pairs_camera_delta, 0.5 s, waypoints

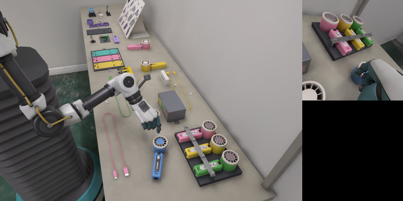R -3 108 892, 5 71 71, 73 46 -51, 52, tips 15 1 124, 15 92 125, 6 43 74, -10 40 66, -22 39 60. Base. Camera 729, 1 -75 -66

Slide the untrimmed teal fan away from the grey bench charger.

position x=+1 y=-33 z=-28 grip=+1 thumb thumb_x=+0 thumb_y=+0 thumb_z=+0 index index_x=+0 index_y=+1 index_z=+0 middle middle_x=+0 middle_y=+0 middle_z=+0 ring ring_x=+0 ring_y=+0 ring_z=+0 little little_x=+1 little_y=+0 little_z=+0
